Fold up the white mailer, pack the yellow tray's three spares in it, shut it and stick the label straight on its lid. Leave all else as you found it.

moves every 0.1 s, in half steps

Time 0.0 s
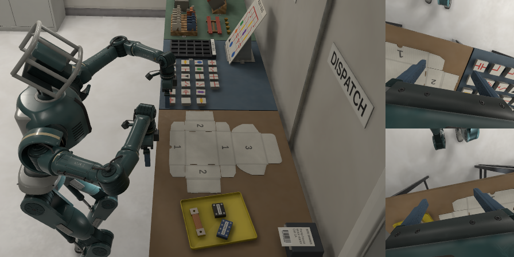C541 R466774525501600500496500600110e446730453 L481773618500600500495500600110e423730664

hold
R500494500 L500494500
R500482500e500482500 L500482500e500482500
R500466500e500466500 L500466500e500464500
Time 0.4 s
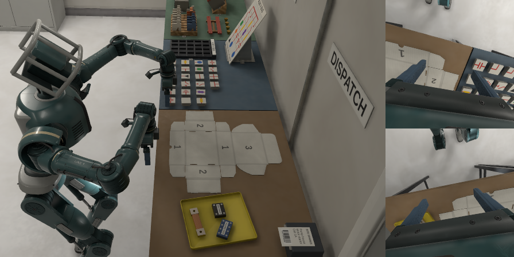C541 R466771525501600500496500600110e446728453 L481770618500600500495500600110e423728664

R500454500e500456500 L500454500e500456500
R500448500e500454500 L500448500e500456498
R500456500e500458500 L500456500e500458500
R500460500e500460500 L500460500e500460500
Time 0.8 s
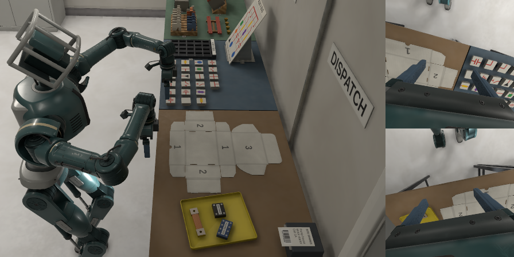C541 R466760525501600500496500600110e446718454 L481760618500600500496500600110e423719664

R500462500e500460500 L500462500e500462500
R500468500e500464500 L500468500e500464500
R500482500e500474498 L500482500e500472502
R500496500
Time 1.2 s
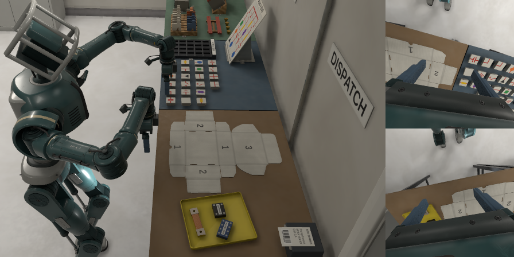C541 R466754525501600500496500600110e446710453 L481754618500600500495500600110e423711664

hold
hold
hold
hold
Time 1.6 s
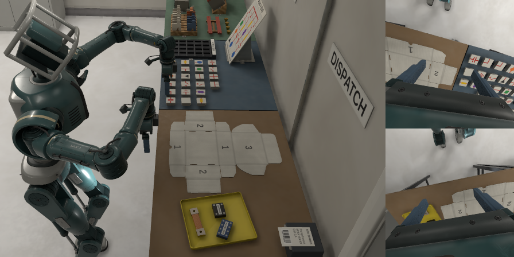C541 R466755525501600500496500600110e446710453 L481754618500600500495500600110e423711664

L500500500 E494508
E480524
E469538
E469536
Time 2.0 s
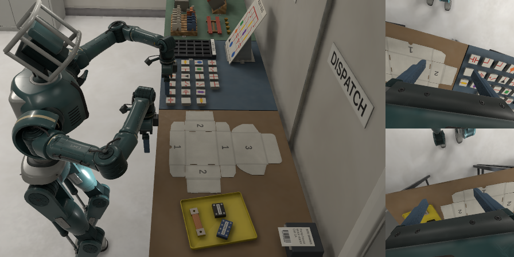C541 R466755525501600500496500600110e446710453 L481754618500600500495500600110e423711664

hold
hold
hold
hold
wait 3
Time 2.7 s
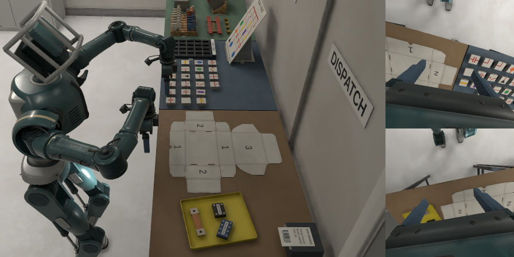C541 R466755525501600500496500600110e446710453 L481754618500600500495500600110e423711664

B500502501
B501508505
B503516509
B504524513
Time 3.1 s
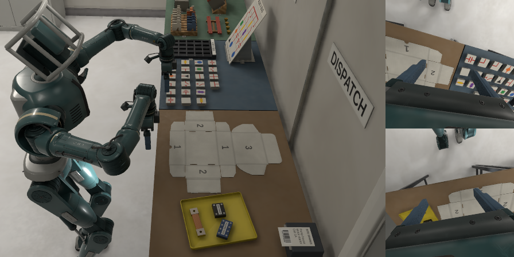C541 R467755531501600500494500600110e448710458 L480754625500600500494500600110e422711669

B505528515
B505528516
B504526514
B503520511
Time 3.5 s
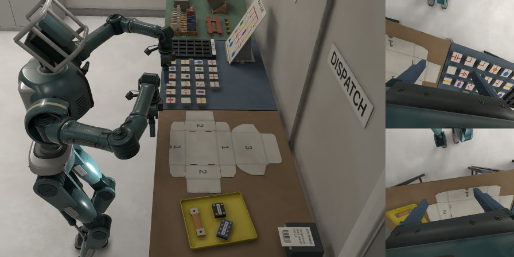C541 R469755547501600500490500600110e453710474 L478754641500600500489500599110e417711683

B502512507
hold
hold
hold
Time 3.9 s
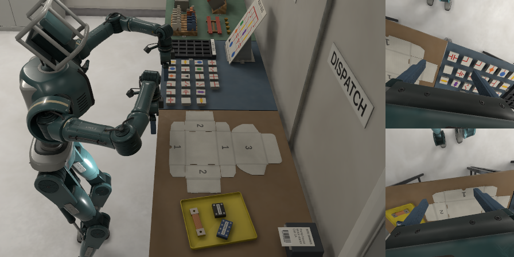C541 R469755551501600500489500599110e454710479 L477754645500600500488500599110e416711687

hold
hold
hold
hold
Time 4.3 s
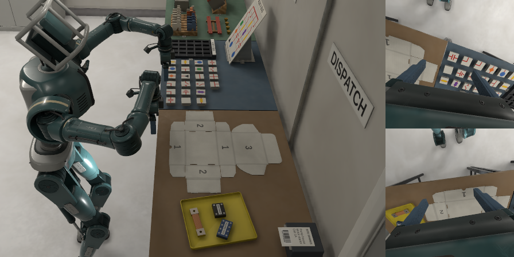C541 R469755551501600500489500599110e454710478 L477754645500600500488500599110e416711687

R540512515502500496460 L483530472493486491460
R583526530507500493460 L464560445486470484460
R596532536509500493460 L457572438480466481460
R597532534507500493460 L459570437476466481460
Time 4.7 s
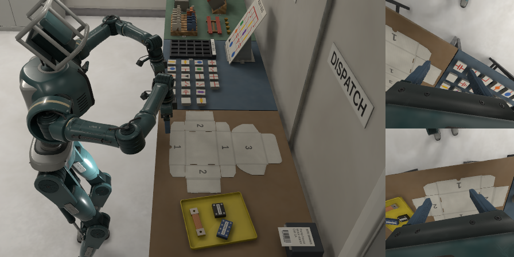C541 R486760557505600505489496599087e457714483 L470767634513599490469514594085e411716691

R597534534507498491460 L458570434472468484460
R594536536509498491462 L458570434467470486460
R593544533509500491500 L458568432465472488460
R589550533509500489500 L458566432461472491460
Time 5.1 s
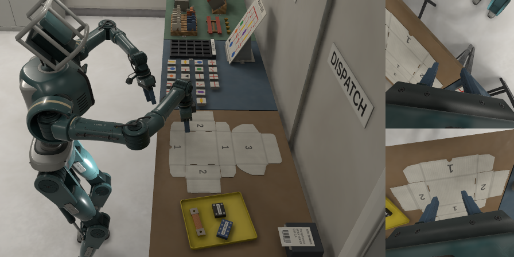C541 R507769564510599510488491599051e461719494 L461782619527592471452539578049e403725696

R585558531509500489500 L458566432457472493460
R581564530507500491500 L458566434454474494460
R575570529507500491500 L458564432452476498464e475542503
R571574527509500491500 L458564432449478502500
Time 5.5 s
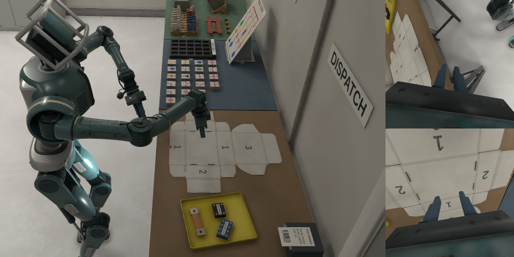C541 R524783570516597516487486598044e462727506 L451796604537576447440563549013e396734697

R568572524509500491500 L459560437449482504500
R564566524507500491500 L461556443451484506500
R544546517505500493500 L462552445453486508500
L462548447454488511500
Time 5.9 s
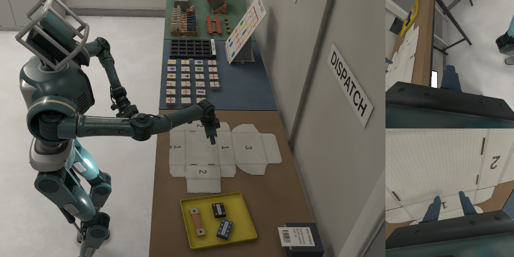C541 R535795574521596520486482597044e461734522 L443808592541555427432572516000e390749695

R504502500 L467540456461490509500
L483524478479494506500
L495508495494498501500
L500502500
